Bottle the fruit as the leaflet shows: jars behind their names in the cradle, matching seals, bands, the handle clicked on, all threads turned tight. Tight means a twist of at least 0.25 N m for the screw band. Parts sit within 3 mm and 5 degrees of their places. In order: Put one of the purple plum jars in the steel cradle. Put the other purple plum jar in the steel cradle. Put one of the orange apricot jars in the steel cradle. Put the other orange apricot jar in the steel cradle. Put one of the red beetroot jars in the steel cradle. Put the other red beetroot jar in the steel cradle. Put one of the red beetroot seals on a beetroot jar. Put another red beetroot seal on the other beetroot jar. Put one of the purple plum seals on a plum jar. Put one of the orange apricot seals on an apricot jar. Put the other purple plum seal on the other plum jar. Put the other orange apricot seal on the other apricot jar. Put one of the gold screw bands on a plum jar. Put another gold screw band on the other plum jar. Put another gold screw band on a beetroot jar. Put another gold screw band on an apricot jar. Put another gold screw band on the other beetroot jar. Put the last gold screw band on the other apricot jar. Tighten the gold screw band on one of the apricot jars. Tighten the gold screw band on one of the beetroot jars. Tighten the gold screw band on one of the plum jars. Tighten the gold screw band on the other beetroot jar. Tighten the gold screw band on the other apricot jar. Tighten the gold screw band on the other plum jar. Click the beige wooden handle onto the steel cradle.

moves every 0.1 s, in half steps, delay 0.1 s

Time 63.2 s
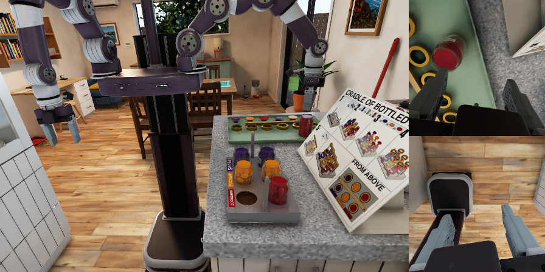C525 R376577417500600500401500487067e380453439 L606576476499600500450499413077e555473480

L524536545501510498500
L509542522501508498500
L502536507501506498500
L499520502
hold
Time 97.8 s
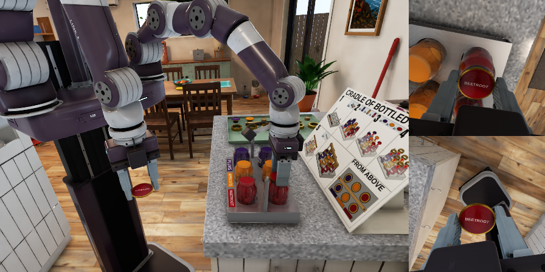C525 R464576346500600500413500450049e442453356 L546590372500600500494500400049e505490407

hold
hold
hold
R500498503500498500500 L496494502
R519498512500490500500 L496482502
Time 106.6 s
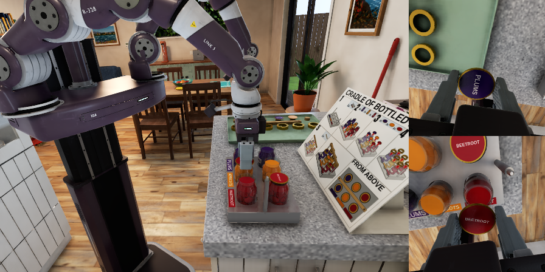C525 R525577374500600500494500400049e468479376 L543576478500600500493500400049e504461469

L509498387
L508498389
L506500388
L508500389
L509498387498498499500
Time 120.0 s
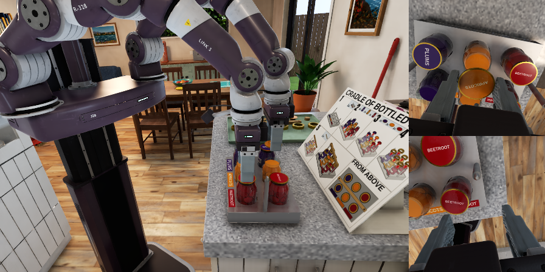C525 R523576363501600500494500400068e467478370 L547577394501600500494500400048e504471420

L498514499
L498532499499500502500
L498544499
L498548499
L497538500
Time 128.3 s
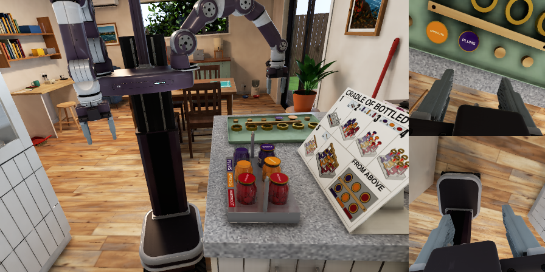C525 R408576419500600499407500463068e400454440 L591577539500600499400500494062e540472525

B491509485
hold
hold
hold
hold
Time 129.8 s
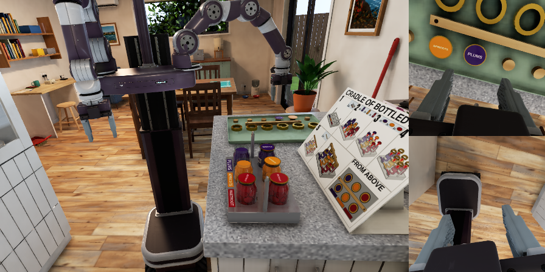C525 R407576422500600500406500466068e400454446 L595588536500600500400500496062e547478524

L501586498
L500570500501498498500
L500548500
L498522499
L497506500
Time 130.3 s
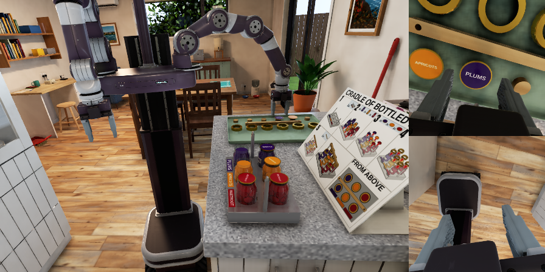C525 R407576422500600500406500466068e400454446 L595607535499600500400499495062e552496525

hold
hold
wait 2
L500502500
L500510500
L499516502
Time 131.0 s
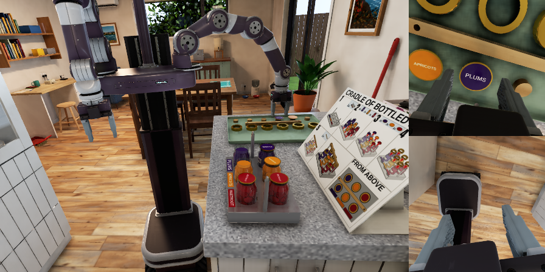C525 R407576422500600500406500466068e400454446 L596608535500600500400500495062e552497525

L499518502
L499514502
L499508502
L497504500
L497500500498500499483
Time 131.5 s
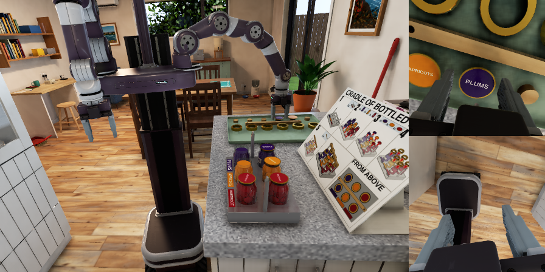C525 R407576422500600500406500466068e400454446 L596612535500600500400500495062e553501525

hold
L497496500500502500500
hold
L498498499
hold
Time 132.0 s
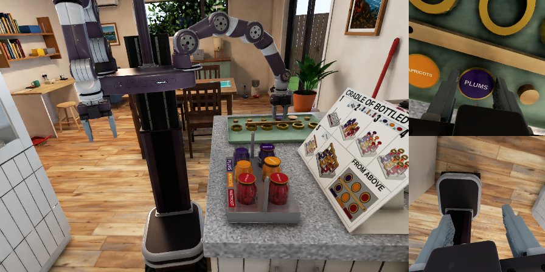C525 R407576422500600500406500466068e400454446 L596612535500600500400500496048e553501525

hold
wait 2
L497488500
L497474500
L497452500500494500500
L497428500500488500500
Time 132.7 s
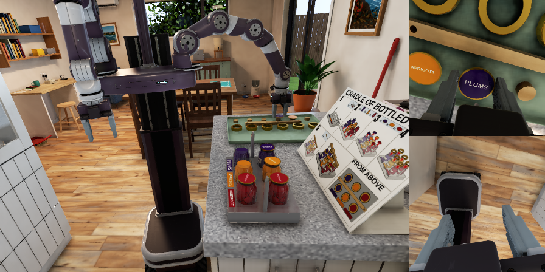C525 R407576422500600500406500466068e400454446 L596609535500600500400500495048e552499525

L497408500500482500500
L497396500499474502500
L495394496499472502500
L491400488499472502500
L477432463499472502500
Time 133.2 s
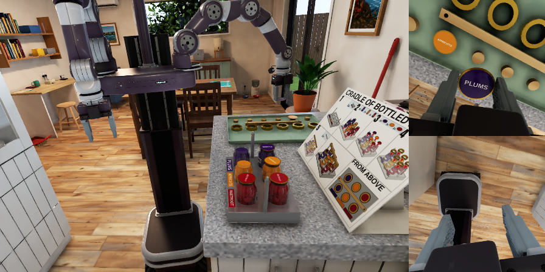C525 R407576422500600500406500466068e400454446 L595583535502600500403502474048e547478524

L462462434499472502500
L452484414499472502500
L446496405499472502500
L444500404499474502500
L444500404499474502500
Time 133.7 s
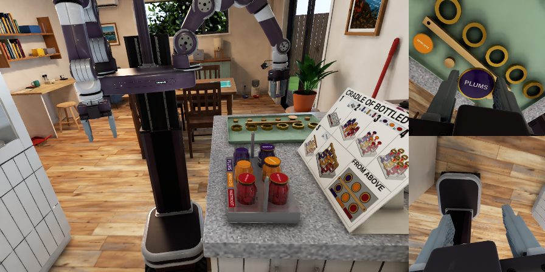C525 R407576422500600500406500466068e400454446 L584576515501600501414501450048e540465513

L444500401497472500500
L442500400497472500500
L443498403496472502500
L443500403496472502500
L443500403499472502500
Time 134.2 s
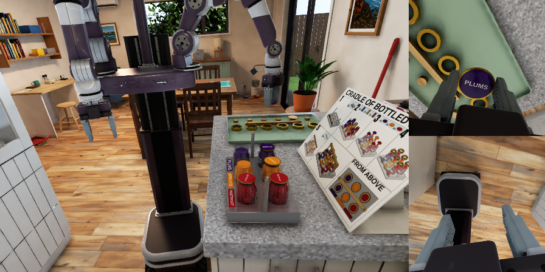C525 R407576422500600500406500466068e400454446 L570576488501600500430501429048e534460497

L443500403499472502500
L443500403497472500500
L444500404497472500500
L443498403497472500500
L443498403496474502500
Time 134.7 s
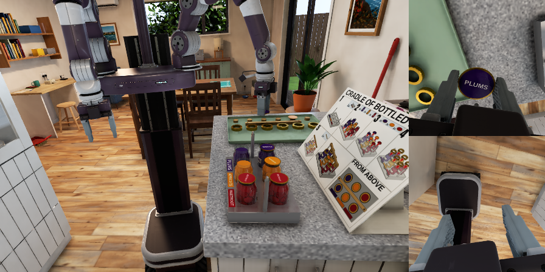C525 R407577422500600500406500466068e400454446 L555577462501600501451502413048e526458481

L443500403496472502500
L443500403497472500500
L443500403497472500500
L443498403497472500500
L442498404497472500500
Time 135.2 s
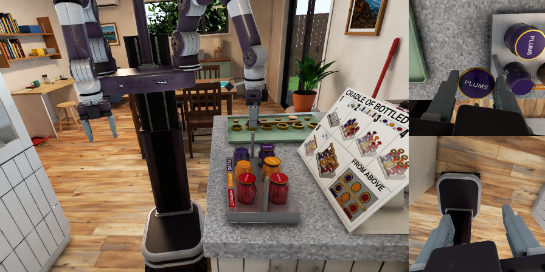C525 R407577422500600500406500466068e400454446 L540577435501600501476501403048e516460465

L445500407497474500500
L454500424496480502500
L468498446496484502500
L482498474
L493498492
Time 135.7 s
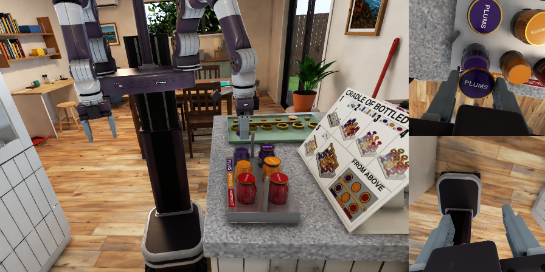C525 R407577422500600500406500466068e400454446 L528577415500600500496500400048e508465454

L497498500500500500500
hold
hold
L498514503
L497530508
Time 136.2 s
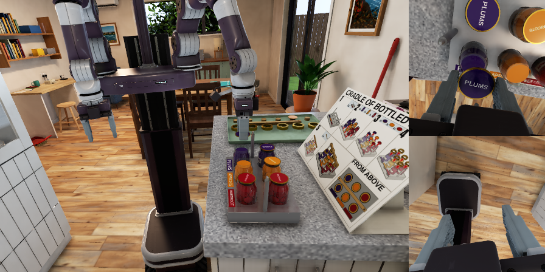C525 R407577422500600500406500466068e400454446 L528577415500600500496500400048e508465453

L496542509
L496546509
L497540508
L498526503
L498514503
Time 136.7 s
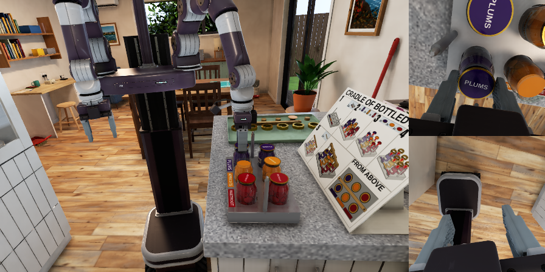C525 R407577422500600500406500466068e400454446 L527589416500600501496501400048e509472450

L498508503
hold
hold
L499504502
hold
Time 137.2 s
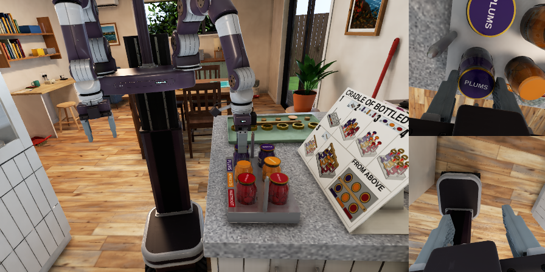C525 R407577422500600500406500466068e400454446 L527590416500600500496501400048e510474449

L499504502497500500511
L498502503
L498500503500502500500
hold
hold
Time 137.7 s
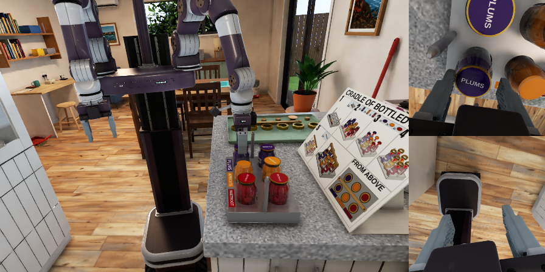C525 R407577422500600500406500466068e400454446 L527590416500600500495500400059e510474450

hold
L499498504
L498484503
L500466503500504500503
L504444511500510500500
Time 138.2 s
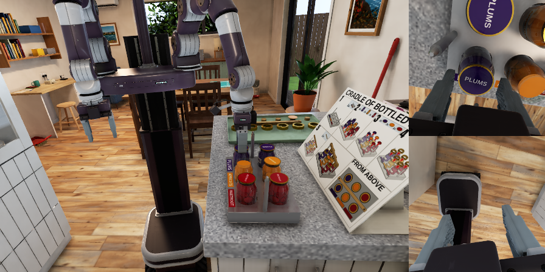C525 R407577422500600500406500466068e400454446 L527588416500600500494500400059e509473450

L514432525500512500500
L532450551500514500500
L551478575500518500500
L562494588500518500500
L565498591503516500500
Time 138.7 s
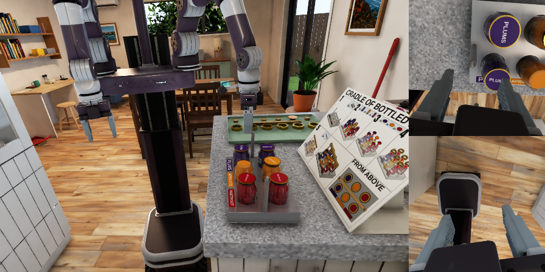C525 R407577422500600500406500466068e400454446 L536577429500600499480499402062e512462460

L565500591503516500500
L564498592501518498500
L562498594501518498500
L562498594503518500500
L562498594503518500500
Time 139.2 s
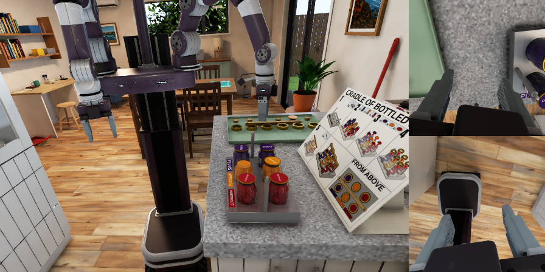C525 R407577422500600500406500466068e400454446 L554577453500600499465499406062e524460474

L564498595501516498500
L564498592502516497500
L564498595502518497500
L562498594503518500500
L562498594503516500500
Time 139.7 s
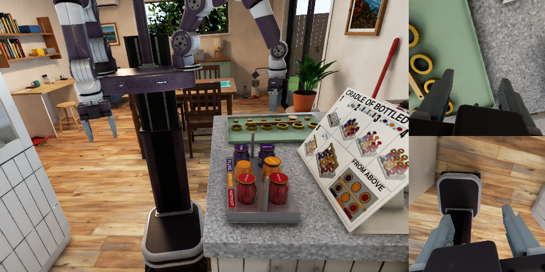C525 R407577422500600500406500466068e400454446 L572577478500600499449499414062e534461489

L564498595501516498500
L562500594501518498500
L565498593502518497500
L564498592502518497500
L562498594503518500500
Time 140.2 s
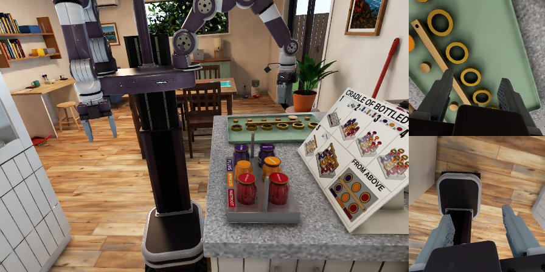C525 R407576422500600500406500466068e400454446 L591577502500600499436499423062e543467504

L564498595503516500500
L564500595501516498500
L562500591501518498500
L557506585501518498500
L549516571501516498500
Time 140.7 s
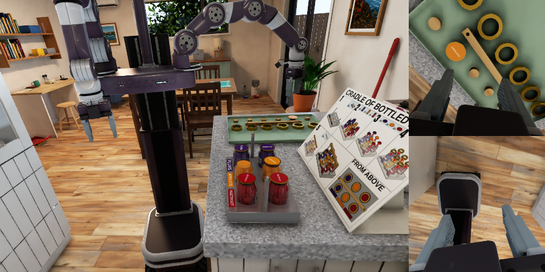C525 R407576422500600500406500466068e400454446 L608577527499600499424499435062e551479517

L531538545502518497500
L513560520502518497500
L501570506501516498500
L499574502501516498500
L499578502501518498500
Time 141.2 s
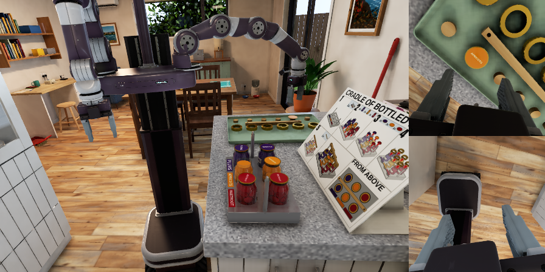C525 R407576422500600500406500466068e400454446 L614591535499600500414499448062e555497523

L497574500500518497500
L497562500500514497500
L498542499501510498500
L498520499
L497506500
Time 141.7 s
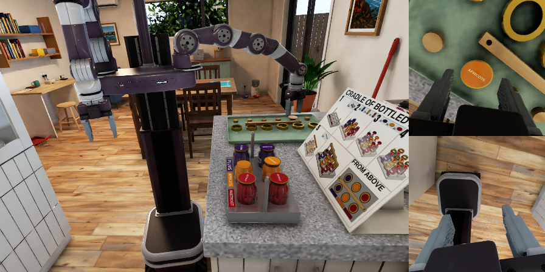C525 R407576422500600500406500466068e400454446 L614607535500600500408500460062e556513523

hold
hold
hold
hold
L497504500
L497510500
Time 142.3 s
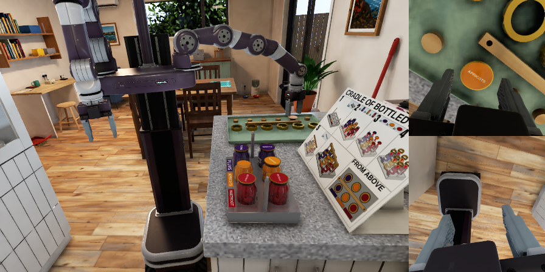C525 R407576422500600500406500466068e400454446 L615607535500600500408500460062e556514523

L498516499
L498518499
L497514500
L497508500
hold
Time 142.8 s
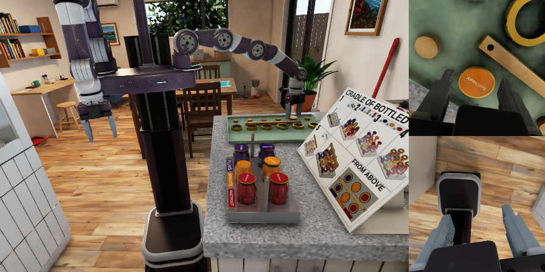C525 R407576422500600500406500466068e400454446 L615612535500600500408500460062e556520523

L497498500498500499483
L497496500498502499500
L497498500500502500500
hold
hold
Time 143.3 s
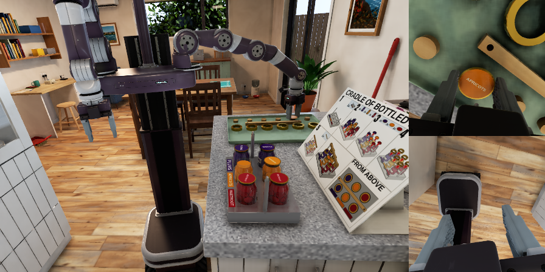C525 R407576422500600500406500466068e400454446 L615613535500600500408500461048e556520523

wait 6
L494496501
hold
hold
hold
L498488499
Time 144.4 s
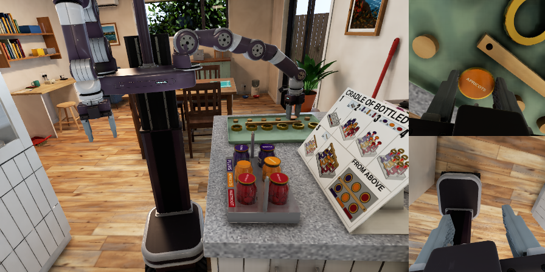C525 R407576422500600500406500466068e400454446 L614612535500600500408500461048e556519523

L497474500e506468499
L497448500500496500500
L497424500500492500500
L497404500500488500500
L496390499500484500500
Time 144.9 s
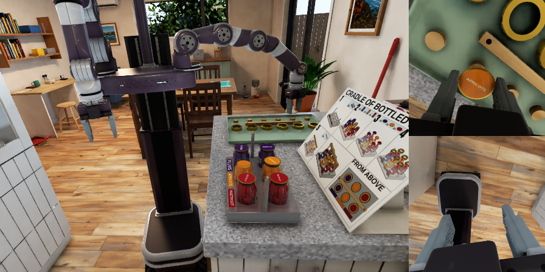C525 R407576422500600500406500466068e400454446 L614605535500600500409500459048e557507523

L494390495499482502500
L487400488499482502500
L471434461499482502500
L456466432499482502500
L444488414500482503500
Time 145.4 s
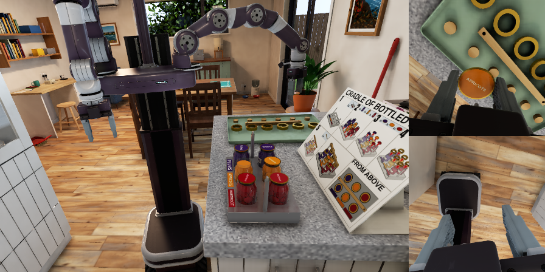C525 R407576422500600500406500466068e400454446 L611577531501600500417501444048e553483521

L440496406500482503500
L438498402499482502500
L437498403499482502500
L438500406499482502500
L438500406497482500500
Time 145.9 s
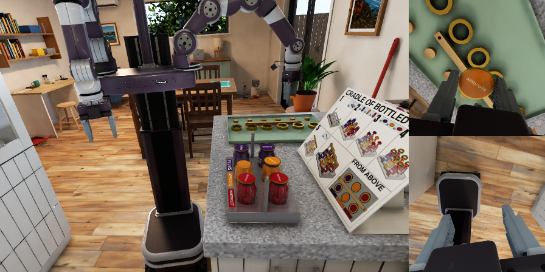C525 R407577422500600500406500466068e400454446 L596576506501600501428501430048e546469507

L439498405497482500500
L437498403499482502500
L437500403499482502500
L438500406499482502500
L438498406497482500500
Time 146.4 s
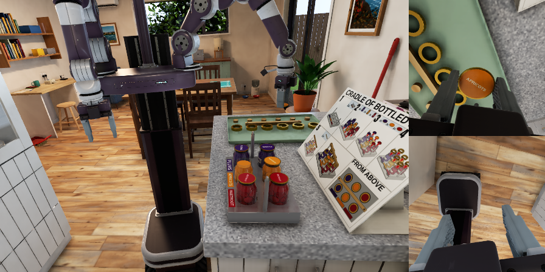C525 R407577422500600500406500466068e400454446 L580576480501600501441501419048e538463491

L436500405496482502500
L439500405496482502500
L440500406499482502500
L436498405499482502500
L436498405497482500500
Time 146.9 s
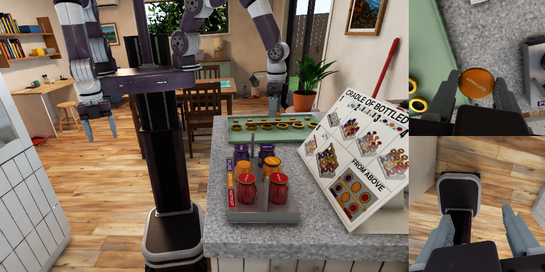C525 R407577422500600500406500466068e400454446 L563577455501600501456501410048e530462475

L437498403497480500500
L439500405499482502500
L438500406499482502500
L438498406497482500500
L437498403497482500500
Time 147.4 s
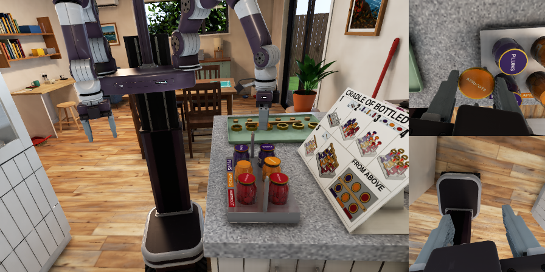C525 R407577422500600500406500466068e400454446 L547577429501600501473501404048e519464460

L438500406497482500500
L438500406497482500500
L439498407497482500500
L449498425497486500500
L461500446499490502500
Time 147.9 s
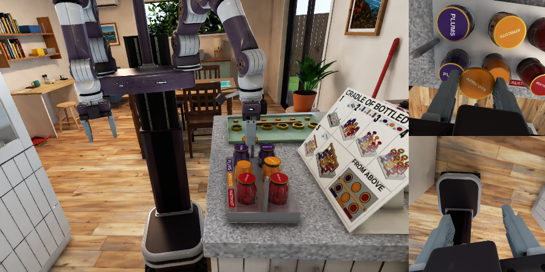C525 R407577422500600500406500466068e400454446 L531577403501600501490501401048e509470447

L479498472499494502500
L492498491497498500500
hold
hold
hold
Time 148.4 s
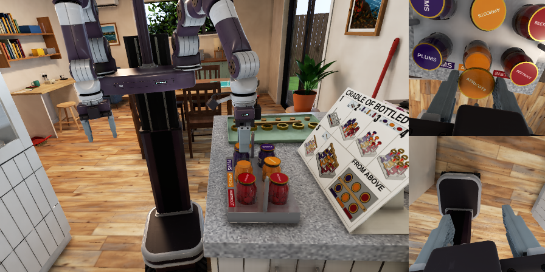C525 R407577422500600500406500466068e400454446 L526577395501600500495500400048e505473443

L499498502
L500498503
L502498504
hold
hold
